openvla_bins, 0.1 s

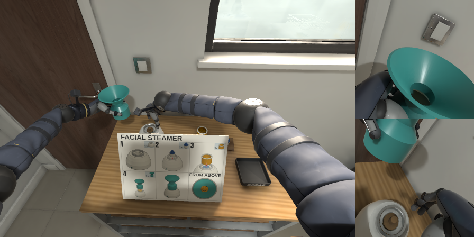R -117 12 793, 0 71 70, -51 -61 61, 66, tips 15 6 124, 24 87 126, 6 88 126, -10 40 66, -21 40 59. L -267 -48 743, 87 27 41, 11 70 -70, 72, tips 16 -6 124, 21 -93 125, 4 -94 125, -13 -94 122, -28 -90 109. Base. Head -12 45. Camera 729, 0 -71 -71

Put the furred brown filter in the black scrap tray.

126 128 128 128 128 128 173 128 130 128 128 127 128 128 126 128 128 128 128 128 128 128 128 128 128 128 128 128 153 128 128 128 128 128 128 128 128 128 128 128 128 128 128 128 128 128 128 128 128
